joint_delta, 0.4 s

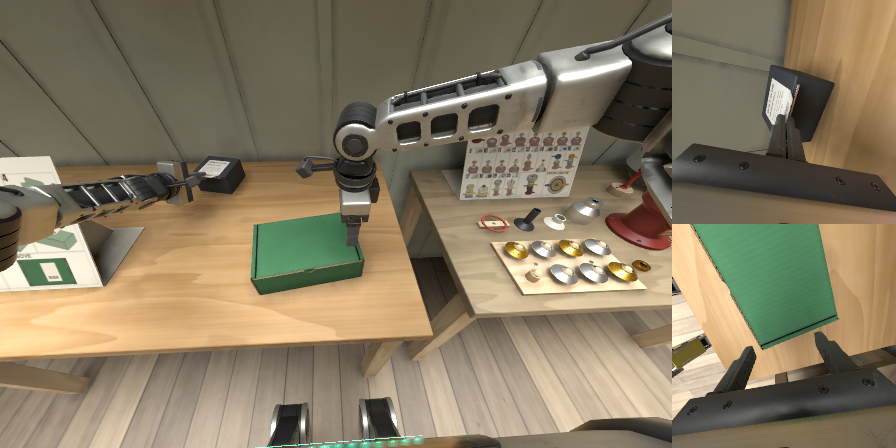R joints 103 21 -111 100 94 -71 -13, 438 -51 153, 9 0 -100, 100 -1 9, 82. L joints 77 38 -123 40 53 16 -33, 717 383 88, 89 -20 -42, -41 9 -91, 0. Torso joints 415. Base. Head -3 48. Camera 119 -4 507, 67 -4 -74, -5 -100 0

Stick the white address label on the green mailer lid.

L501490490485495502512500 B500500500
